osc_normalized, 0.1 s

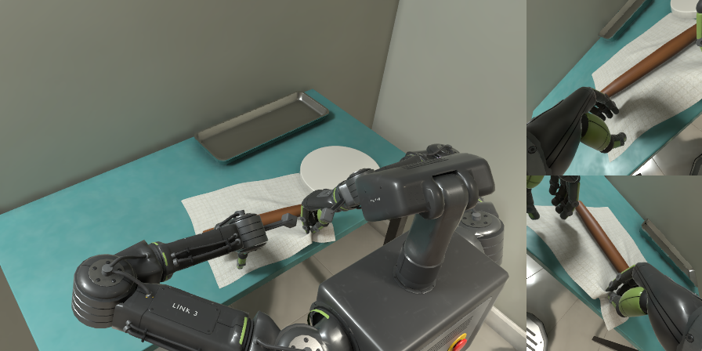R 359 -104 35, -4 0 -100, 98 20 -4, 0, tips 18 51 120, 25 59 126, 4 50 123, -12 49 122, -28 51 109. L 398 103 37, 0 -1 -100, -98 18 0, 36, tips 15 -21 125, 21 -72 126, 4 -72 125, -13 -73 121, -27 -75 109. Base. Camera -240 507 974, 59 -44 -67, -57 -82 3

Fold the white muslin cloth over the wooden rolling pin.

[0.000, 0.000, 0.000, 0.000, 0.000, 0.000, 1.00, 0.000, 0.000, 0.000, 0.000, 0.000, 0.000, 0.000, 0.000, 0.000, 0.000, 0.000, 0.000, 0.000, 0.000, 0.000, 0.000, 0.000, 0.000, 0.000, 0.000, 0.000, 0.25, 0.000, 0.000, 0.000, 0.000, 0.000, 0.000, 0.000, 0.000, 0.000, 0.000, 0.000, 0.000, 0.000, 0.000, 0.000, 0.000, 0.000, 0.000]
